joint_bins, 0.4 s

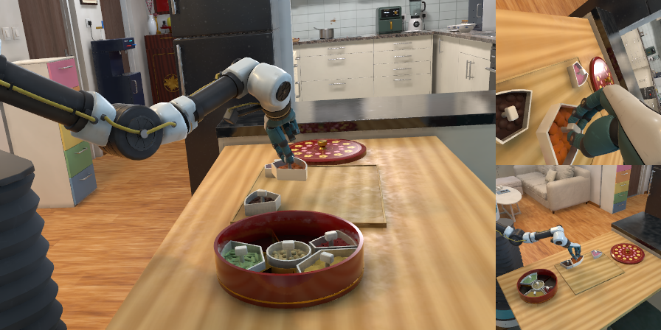R joints 53 3 56 24 -72 -64, 704 -213 893, 28 -20 -94, 57 82 0, 7, tips 15 35 124, 24 57 126, 6 57 125, -10 43 56, -22 42 51. Torso joints 339. Base. Camera -142 -960 1215, 66 69 -28, 71 -70 -8

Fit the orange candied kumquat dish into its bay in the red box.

128 127 127 127 128 128 0 128 128 128 128 128 128 128 128 128 128 128 128 128 128 128 128 95 88 150
